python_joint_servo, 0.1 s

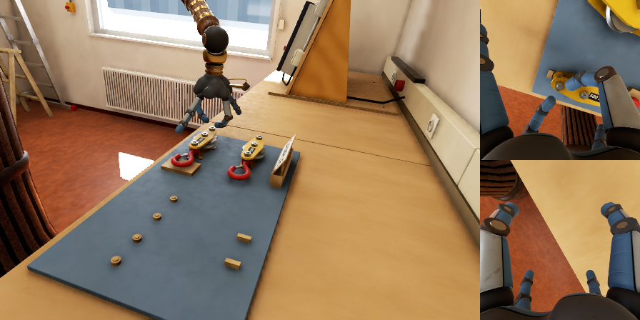R joints 1 98 86 119 82 90 139, 353 -669 1252, 1 -1 -100, 17 -99 1, 195, tips 0 -110 179, 109 0 179, 0 109 179, -109 0 179. L joints 64 97 -116 119 -96 64 22, 556 353 1034, -1 0 -100, 85 -53 -1, 34, tips 0 27 162, 146 0 157, 0 -26 163, -146 0 158. Torso joints 490. Base. Camera 771 -603 1416, -9 88 -47, 99 15 8
right.servo_j([0.024, 1.705, 1.495, 2.082, 1.431, 1.571, 2.428])
right.gripper.move(0.195)
right.move_thumb(0.000, -0.110, 0.179)
right.move_index(0.109, 0.000, 0.179)
right.move_middle(0.000, 0.109, 0.179)
right.move_ring(-0.109, 0.000, 0.179)
left.servo_j([1.124, 1.701, -2.030, 2.080, -1.683, 1.112, 0.393])
left.gripper.move(0.034)
left.move_thumb(0.000, 0.027, 0.162)
left.move_index(0.146, 0.000, 0.157)
left.move_middle(0.000, -0.026, 0.163)
left.move_ring(-0.146, 0.000, 0.158)
torso.move(0.490)
base.move(0.000, 0.000, 0.000)

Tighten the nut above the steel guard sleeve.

left.servo_j([1.119, 1.681, -2.052, 2.071, -1.713, 1.099, 0.401])
left.move_index(0.146, 0.001, 0.157)
left.move_middle(0.000, -0.027, 0.163)
left.move_ring(-0.147, 0.000, 0.157)
